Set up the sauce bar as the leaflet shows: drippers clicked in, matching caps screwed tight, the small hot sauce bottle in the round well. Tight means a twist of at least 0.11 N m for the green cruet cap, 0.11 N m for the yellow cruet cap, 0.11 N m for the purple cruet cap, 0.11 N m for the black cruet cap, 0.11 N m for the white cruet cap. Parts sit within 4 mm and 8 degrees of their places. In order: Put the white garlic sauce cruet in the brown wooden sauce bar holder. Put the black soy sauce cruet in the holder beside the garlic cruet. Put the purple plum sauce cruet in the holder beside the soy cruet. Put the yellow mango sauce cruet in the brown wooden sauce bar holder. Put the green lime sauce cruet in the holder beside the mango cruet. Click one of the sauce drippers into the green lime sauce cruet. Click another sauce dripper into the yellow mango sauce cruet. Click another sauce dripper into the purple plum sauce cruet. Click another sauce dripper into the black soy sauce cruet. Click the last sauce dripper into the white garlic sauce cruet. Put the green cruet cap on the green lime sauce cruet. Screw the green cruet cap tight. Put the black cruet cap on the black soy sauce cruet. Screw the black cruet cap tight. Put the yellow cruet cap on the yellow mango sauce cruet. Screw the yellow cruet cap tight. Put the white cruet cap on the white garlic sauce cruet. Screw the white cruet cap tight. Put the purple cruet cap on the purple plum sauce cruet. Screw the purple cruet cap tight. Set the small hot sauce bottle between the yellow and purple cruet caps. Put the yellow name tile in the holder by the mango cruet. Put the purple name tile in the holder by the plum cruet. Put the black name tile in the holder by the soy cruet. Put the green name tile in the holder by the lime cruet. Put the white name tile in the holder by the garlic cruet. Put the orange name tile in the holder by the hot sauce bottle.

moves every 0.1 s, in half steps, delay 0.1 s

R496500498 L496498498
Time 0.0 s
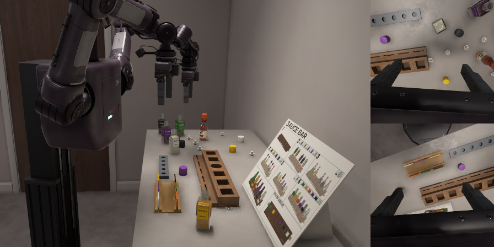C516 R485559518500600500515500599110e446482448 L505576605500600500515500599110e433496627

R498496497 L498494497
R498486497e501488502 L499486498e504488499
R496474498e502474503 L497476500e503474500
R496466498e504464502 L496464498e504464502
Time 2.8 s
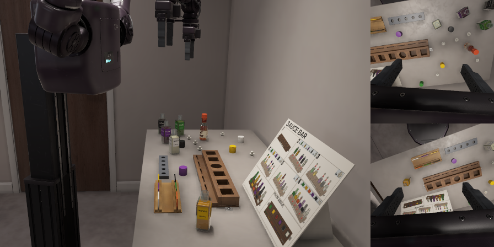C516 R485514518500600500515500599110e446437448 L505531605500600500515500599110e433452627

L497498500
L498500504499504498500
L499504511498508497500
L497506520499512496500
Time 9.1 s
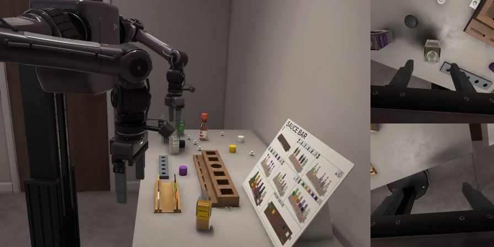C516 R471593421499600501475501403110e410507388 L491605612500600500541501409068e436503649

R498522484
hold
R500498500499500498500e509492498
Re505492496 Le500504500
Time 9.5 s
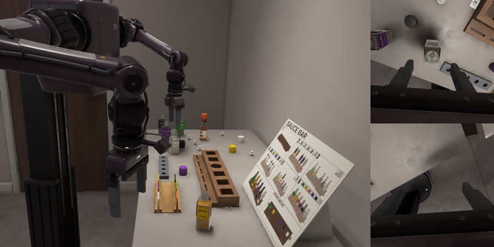C516 R471598418500600500466500406110e407508389 L491605612500600500541501409068e437503649

R497500500500500500500
hold
hold
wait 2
R498498501 L498500501
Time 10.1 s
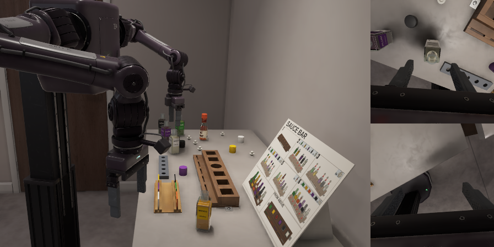C516 R471598418500600500466500406110e407508388 L491605612500600500541501409068e436504649

hold
L498500501
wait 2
L497520500500498500500
L497540500
L497550500
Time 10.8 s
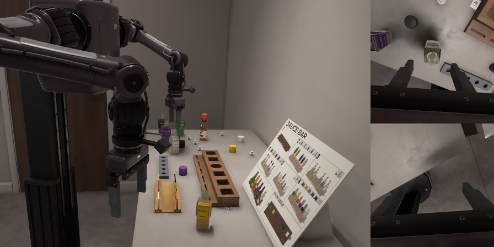C516 R471598418500600500467500406110e408508388 L490609612499600500542501409068e439504649

L497552500
L497550500499500498500
L497546500
L497536500
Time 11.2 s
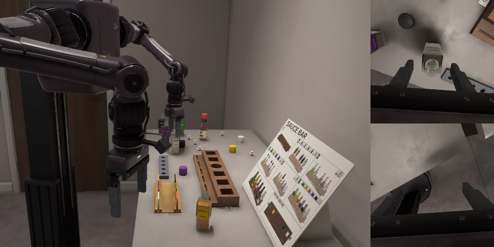C516 R471598418500600500466500406110e408508388 L491619612499600500542500409068e443506649

L498526501
L498512501
hold
hold
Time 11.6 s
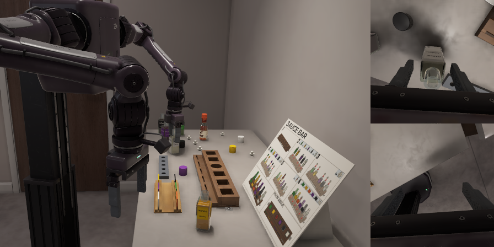C516 R471598418500600500466500406110e407508388 L491625612500600500542500409068e446507648

L497500500500500500460
L497500500500500500460
L497498500500500500460
L499498498500500500460
L500498500502500499460
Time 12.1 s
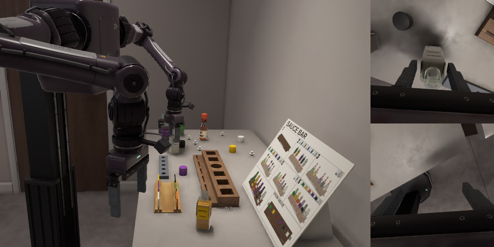C516 R471598418500600500466500406110e407508388 L490625612500600500542500409048e446507648

L498500501502500499490
L497500500500500500490
L497500500500500500490
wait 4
L503474490
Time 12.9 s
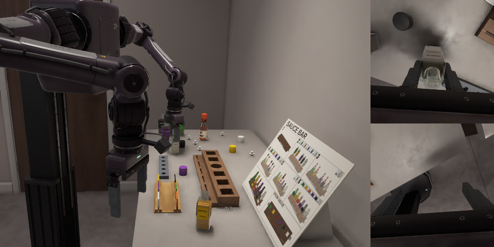C516 R471598418500600500467500406110e408508388 L490625612500600501542501409039e447507648

L509448476500502500500
L523448447499504498500
L532462420500506500500
L539476407500510500500
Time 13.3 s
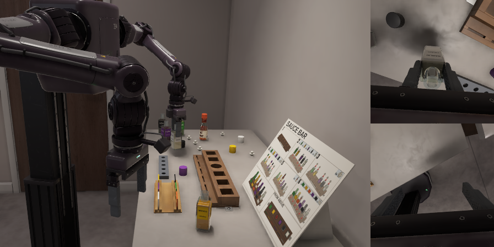C516 R471597418500600500466500406110e408508388 L495615601500600500540500408039e451508647

L541486403500510500500
L540490404500508500500e600520456
R496498501 L540490404500508500500
L538490405499510498500
